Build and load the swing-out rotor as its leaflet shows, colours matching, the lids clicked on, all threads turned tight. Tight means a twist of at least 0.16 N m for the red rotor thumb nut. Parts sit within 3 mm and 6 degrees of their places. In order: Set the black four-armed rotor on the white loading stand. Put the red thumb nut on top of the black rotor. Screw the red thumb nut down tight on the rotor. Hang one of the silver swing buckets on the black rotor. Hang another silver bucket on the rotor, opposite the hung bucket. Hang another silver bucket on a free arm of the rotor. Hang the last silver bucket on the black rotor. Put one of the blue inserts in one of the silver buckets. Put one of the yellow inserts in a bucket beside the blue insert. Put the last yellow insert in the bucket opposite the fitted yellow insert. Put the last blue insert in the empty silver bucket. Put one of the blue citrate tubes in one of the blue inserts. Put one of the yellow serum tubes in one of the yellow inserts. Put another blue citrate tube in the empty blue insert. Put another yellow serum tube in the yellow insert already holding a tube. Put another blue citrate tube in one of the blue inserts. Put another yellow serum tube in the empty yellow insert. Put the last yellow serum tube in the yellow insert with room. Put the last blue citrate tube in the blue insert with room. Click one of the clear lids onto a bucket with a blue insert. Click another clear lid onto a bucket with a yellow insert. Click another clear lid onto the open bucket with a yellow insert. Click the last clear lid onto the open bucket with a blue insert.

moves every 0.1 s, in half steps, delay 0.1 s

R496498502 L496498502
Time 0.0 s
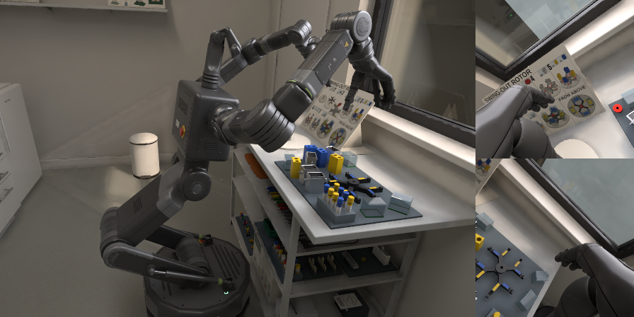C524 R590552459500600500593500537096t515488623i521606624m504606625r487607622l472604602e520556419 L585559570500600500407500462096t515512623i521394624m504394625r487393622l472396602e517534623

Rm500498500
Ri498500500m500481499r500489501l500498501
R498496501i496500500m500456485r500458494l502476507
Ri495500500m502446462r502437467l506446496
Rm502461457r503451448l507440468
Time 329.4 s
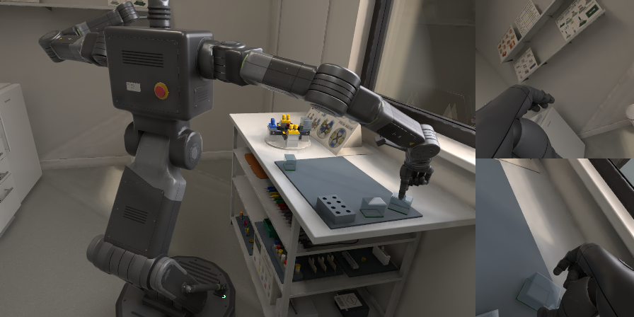C524 R634618456500600500561500579034t515513624i515580625m507543574r490540566l479539559e554535420 L368525635470582549543557430096t515512623i521394624m504394625r487393622l472396602e326532567

R499536503t500505500i500495500
R499536503t500505500
R499528503t500504500i501495500
R499518503t500504500i501495500
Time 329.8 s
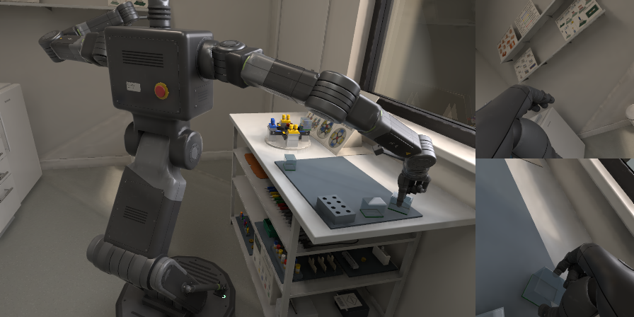C524 R634625456500600500561500579027t515518624i515575625m507543574r490540566l479539559e556540422 L368525635470582549543557430096t515512623i521394624m504394625r487393622l472396602e326532567

Ri500496500
Rt500503500i500496500
Rt500504499i500496499
Rt501514497i502486497m500500497r500500498l500501498
Rt502523494i503478493r500500497l501500497
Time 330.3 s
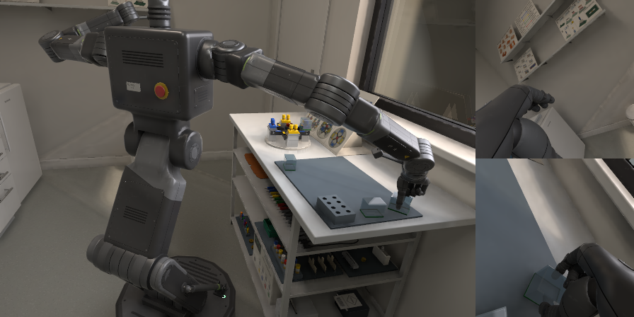C524 R634626456500600500561500579022t515521624i515571625m507543573r490540565l478539559e556540423 L368525635470582549543557430096t515512623i521394624m504394625r487393622l472396602e326532567

R499492503t502524494i503477493m500500497r500500497l501501497
R498482505t502525494i503476493m500500497r500500497l501501498
R491462518500498500500m500500497r500500497l501501498
R482438536500494500500m500500497r500500497l500500498
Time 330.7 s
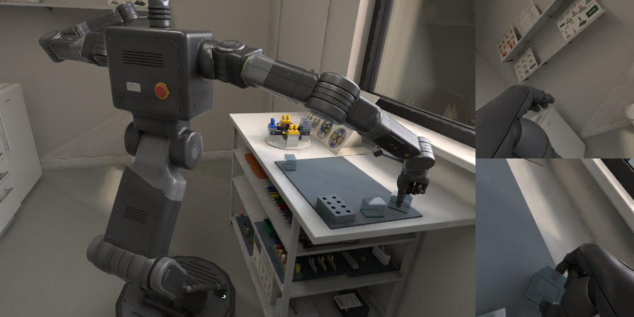C524 R633623457500600500560500580021t516522624i516571625m507544569r490541561l479540555e555538422 L368525634470582549543557430096t515512623i521394624m504394625r487393622l472396602e326532567

R468416561500490500500m500500497r500500497l500500498
R455406584500486500500
R447404603500484500500m500500497r500501497l500501498
R442408615500482500500
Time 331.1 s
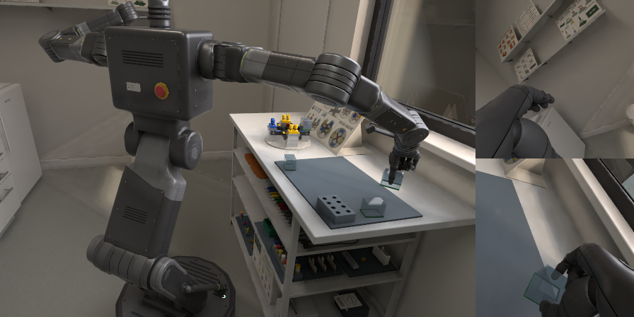C524 R625606472500600500553500585021t516522624i516571625m507544565r490541558l479540553e552526418 L368525634470582549543557430096t515512623i521394624m504394625r487393622l472396602e326532567

R439424619500480500500
R438446621501480502500m500501498r499501499l500501499
R438470621501480502500
R440488620501482502500
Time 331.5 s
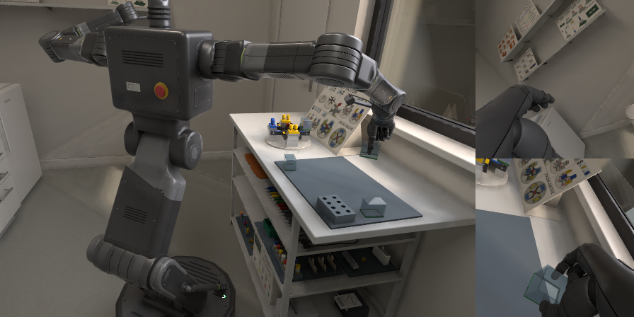C524 R613594496500600500542500591021t516522624i516571625m507544563r490542556l478542551e555518422 L368525635470582549543557430096t515512623i521394624m504394625r487393622l472396602e326532567

R438496619500482500500
R438498619500480500500
R438498619501480502500
R438498621501480502500
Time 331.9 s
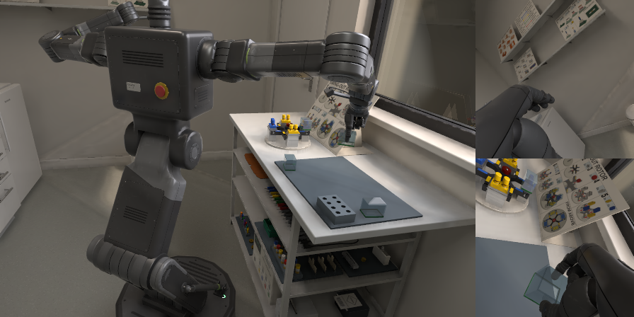C524 R601594519500600500529500596021t516522624i516571625m507545563r490542556l478542551e563519431 L368525635470582549543557430096t515512623i521394624m504394625r487393622l472396602e326532567

R440500620500482500500
R439500619502482499500
R439500619502480499500
R438500619500480500500
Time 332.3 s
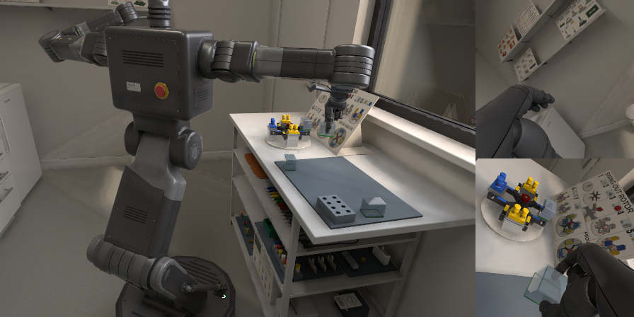C524 R589594543500600500516500599021t516522624i516571625m507545563r490542556l478542551e572527445 L368525635470582549543557430096t515512623i521394624m504394625r487393622l472396602e326532567

R439502619500482500500
R439504619500482500500
R442506615500482500500
R444508610500482500500
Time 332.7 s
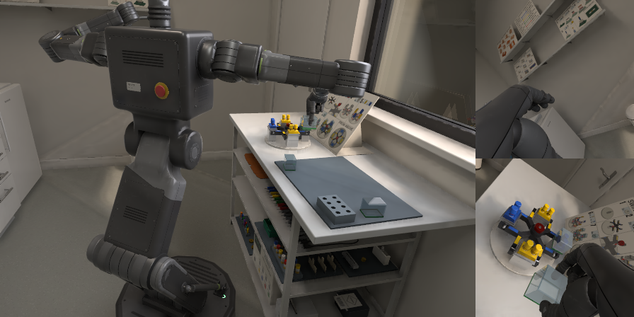C524 R577595567499600499503501600021t516522624i516571625m507545563r490542556l478542551e578537466 L368525635470582549543557430096t515512623i521394624m504394625r487393622l472396602e326532567

R451508593502484499500e505526594
R460508572502488499500
R476506546502492499500
R487504522
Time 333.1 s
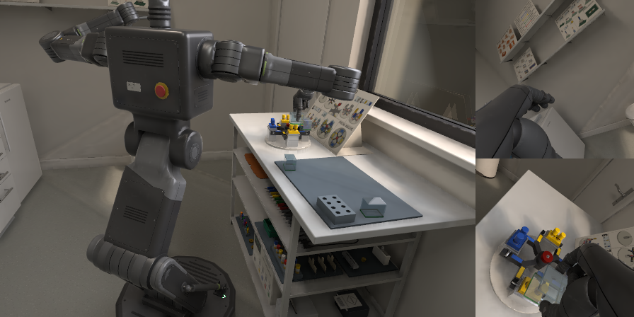C524 R568597582500600500494500600021t516522624i516571625m507545563r490542556l478542551e578541481 L368525635470582549543557430096t515512623i521394624m504394625r487393622l472396602e326532567

R496502506
hold
hold
hold
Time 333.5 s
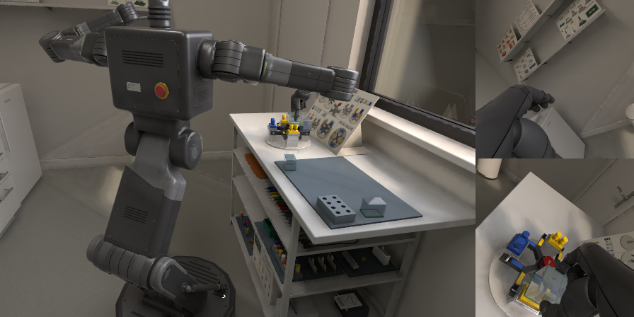C524 R568597583500600500494500600021t516522624i516571625m507545563r490542556l478542551e578542482 L368525635470582549543557430096t515512623i521394624m504394625r487393622l472396602e326532567

R500498500
hold
R499498498
R501498497
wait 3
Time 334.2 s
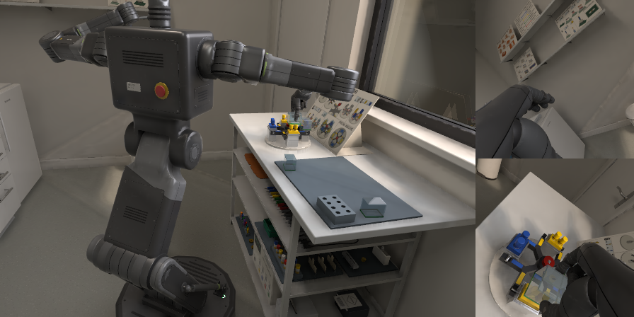C524 R568597583500600500494500600021t516522624i516571625m507545563r490542556l478542551e578542482 L368525635470582549543557430096t515512623i521394624m504394625r487393622l472396602e326532567

R501502497
R501508497
R502516499
R500524500
R500534500
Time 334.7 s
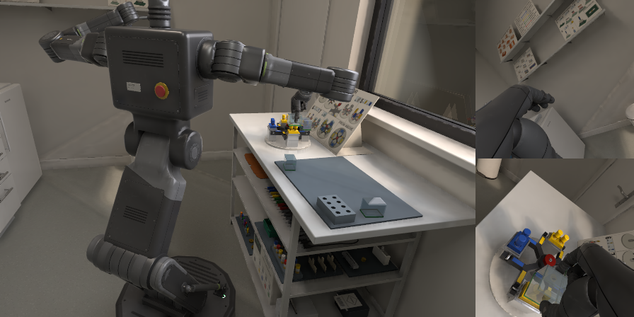C524 R568600583500600500494500600021t516522624i516571625m507545563r490542556l478542551e578543482 L368525635470582549543557430096t515512623i521394624m504394625r487393622l472396602e326532567

R499540498
R502538499
R500532500
R500522500
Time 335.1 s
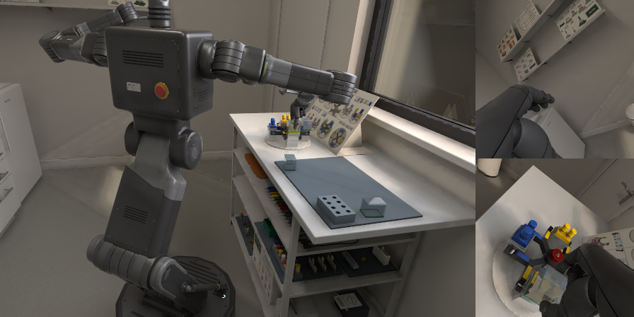C524 R568608583500600500494500600021t516522624i516571625m507545563r490542556l478542551e577545483 L368525635470582549543557430096t515512623i521394624m504394625r487393622l472396602e326532567

R499512498
hold
hold
R500504500
R500510500
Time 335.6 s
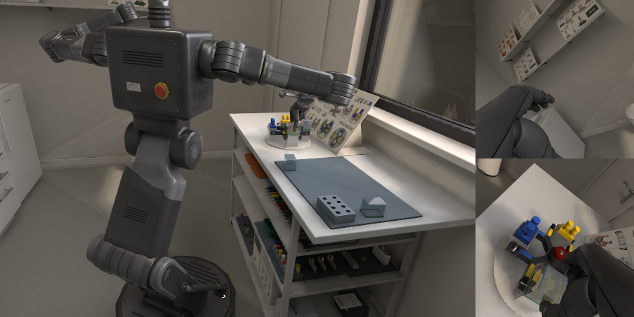C524 R568610583500600500494500600021t515522624i516571625m507545563r490542556l478542551e577546483 L368525635470582549543557430096t515512623i521394624m504394625r487393622l472396602e326532567

R500518500
R501524497
R501530497
R501536497
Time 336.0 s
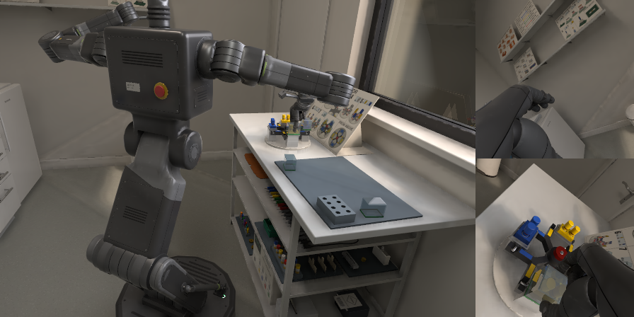C524 R568610583500600501494499600021t515522624i516571625m507545563r490542556l478542551e577547483 L367525635470582549543557430096t515512623i521394624m504394625r487393622l472396602e326532567

R502536499
hold
hold
hold
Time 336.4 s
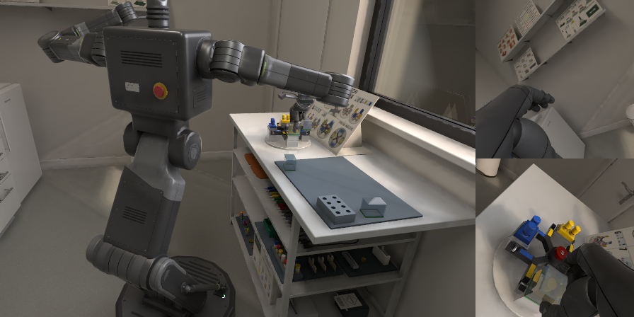C524 R568611584500600502494498600021t515521624i516569624m507545563r490542556l478542551e577547484 L367525634471582549543557430096t515512623i521394624m504394625r487393622l472396602e326532568

hold
R502522495
R502512495t501519496i502483496r500501499
R503506496t501506499i501494499r500501500
R501500497t500499500i501500500r500499500
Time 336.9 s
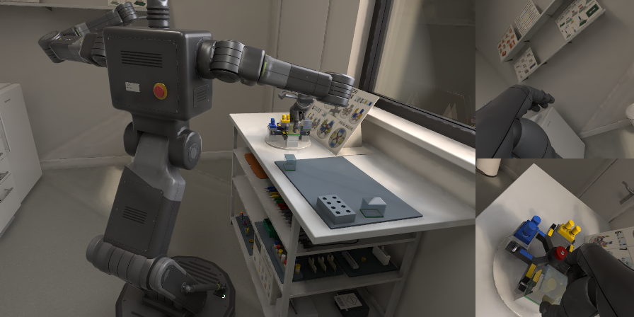C524 R568611583500600501494499600022t515521624i516570625m507545563r490542556l478542551e577547483 L367525635470582549543557430096t515512623i521394624m504394625r487393622l472396602e326532568

R501498497t500499500i500501500r500499500
R501498497t500498500i500501500
R501496497t500498500i500501500
R501494497t500495500i500505500m500500502r500500502l500499501
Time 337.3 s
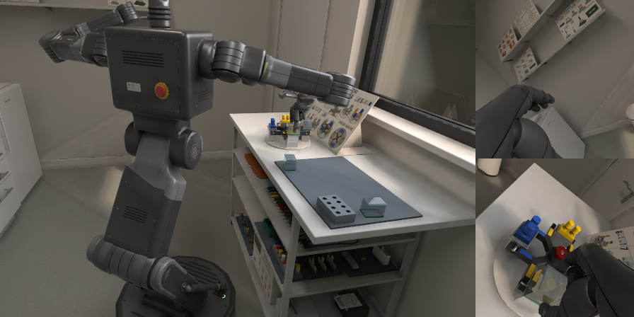C524 R568610583500600500494500600025t515518624i516572625m507545563r490542556l478542551e577546483 L368525635470582549543557430096t515512623i521394624m504394625r487393622l472396602e326532567

R500484500t500495500i500508500m500499506r500499504
R500470500i499507500l501498505
R500448500m500500506r500499506l501499503
R501436497m499500506l501498504
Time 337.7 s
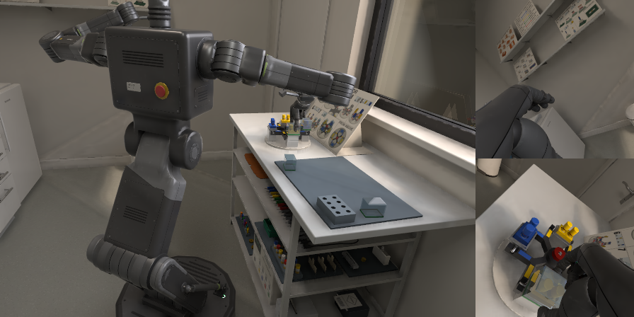C524 R568606583500600500494500600034t515513624i515580625m507544568r490541560l478540554e577545482 L368525635470582549543557430096t515512623i521394624m504394625r487393622l472396602e326532567

R503446487r500500504l501498503
R510466470m500500503r500500502
R517486442r500500502l500500502
R526494415
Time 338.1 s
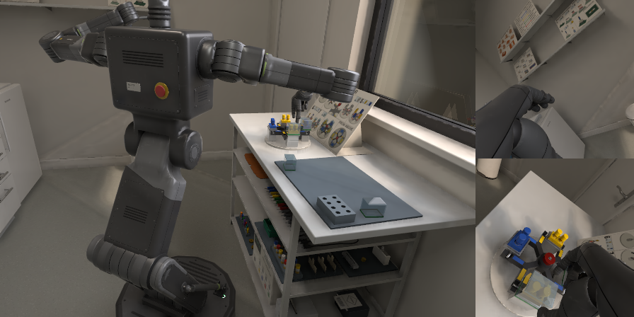C524 R569597579500600500494500600035t515513624i515581625m506544574r490540565l479538558e578541476 L368525635470582549543557430096t515512623i521394624m504394625r487393622l472396602e326532567

R534498386
R540498367l500501501
R544500354
R543500355
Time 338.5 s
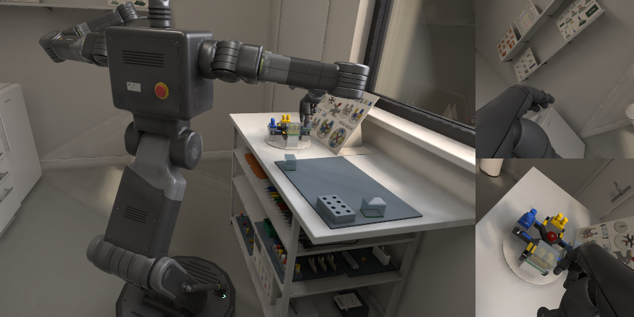C524 R577597553500600501494499600035t515513624i515581625m506544574r490540566l479539559e575532453 L368525635470582549543557430096t515512623i521394624m504394625r487393622l472396602e326532567

R544500357e453440391
R543498359e446446404
R545498356e441456411
R545500356
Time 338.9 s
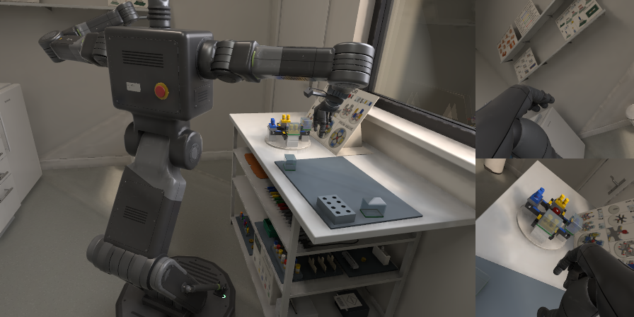C524 R585597527500600501494499600035t515513624i515581625m506544574r490540566l479539560e564520432 L368525635470582549543557430096t515512623i521394624m504394625r487393622l472396602e326532567

R545500360
R544500358
R544506358
R544514358
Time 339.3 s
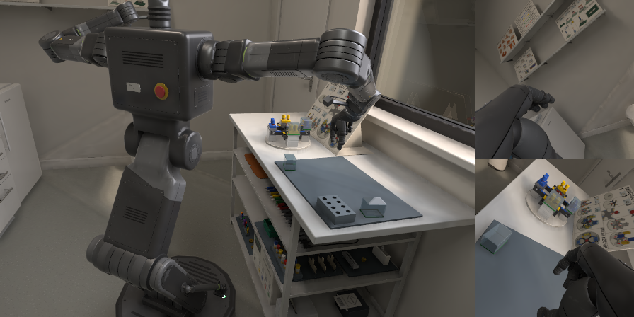C524 R594597498500600501494499600035t515513624i515581625m506544574r490540566l479539560e552518419 L368525635470582549543557430096t515512623i521394624m504394625r487393622l472396602e326532568

R545526360
R545538360
R542550366
R539556374
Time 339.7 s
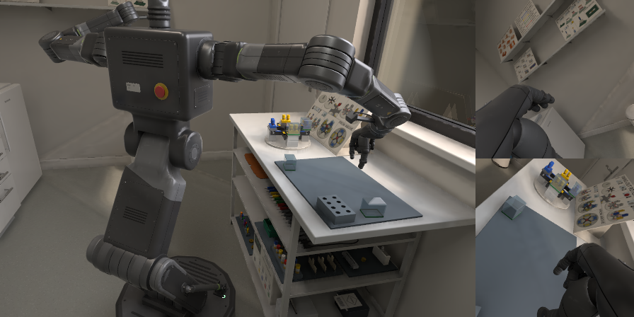C524 R603603469500600501494499600035t515513624i515581625m506544574r490540566l479539560e546523414 L368525635470582549543557430096t515512623i521394624m504394625r487393622l472396602e326532568

R531554399
R524544427
R513532460497498499500e504534503 Le499500498
R506518481e497530499
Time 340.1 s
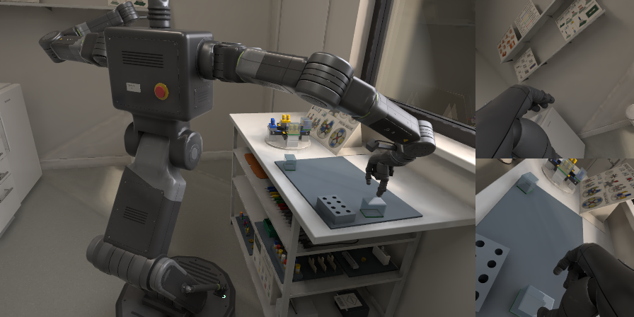C524 R609614450500600501494499600035t515513624i515581625m506544574r490540566l479539560e548531414 L368525634470582549543557430096t515512623i521394624m504394625r487393622l472396602e326532568

R501508497
hold
hold
hold
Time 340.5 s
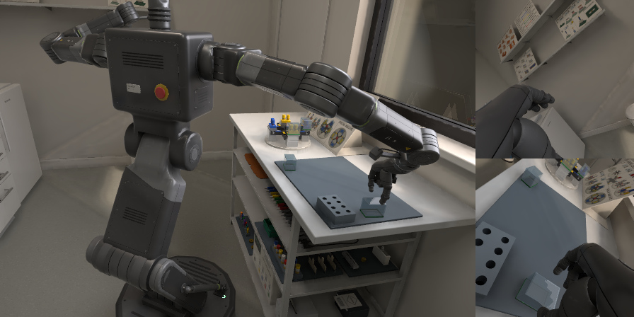C524 R609615448500600500493500600035t515513624i515581625m506544574r490540566l479539560e547533414 L368525635470582549543557430096t515512623i521394624m504394625r487393622l472396602e326533568

hold
hold
hold
R500498504
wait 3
